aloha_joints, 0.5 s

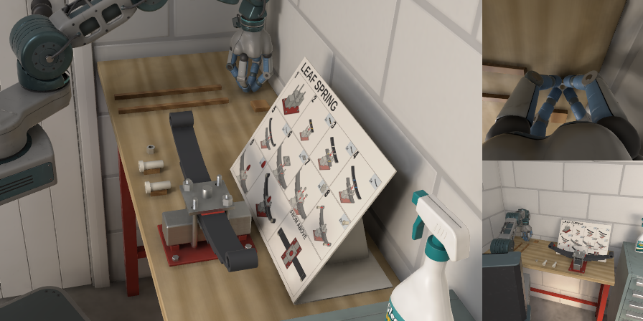R joints -19 30 59 48 0 73 50, 735 -44 19, 0 0 -100, 48 -88 0, 12, tips 0 -16 157, 16 0 157, 0 15 158, -16 0 157. Torso joints 571. Base. Camera -388 -1307 913, 55 62 -56, 77 -64 5
[-0.340, 0.529, 1.025, 0.837, 0.002, 1.280, 0.880, 0.07, 0.000, -0.016, 0.157, 0.016, 0.000, 0.157, 0.000, 0.015, 0.158, -0.016, 0.000, 0.157, 0.571, 0.000, 0.000, 0.000]

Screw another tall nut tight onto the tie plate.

[-0.407, 0.626, 0.866, 0.978, 0.053, 1.242, 0.742, 0.00, 0.000, -0.002, 0.149, -0.005, 0.000, 0.145, 0.000, -0.007, 0.144, 0.004, 0.000, 0.144, 0.572, 0.000, 0.000, 0.000]
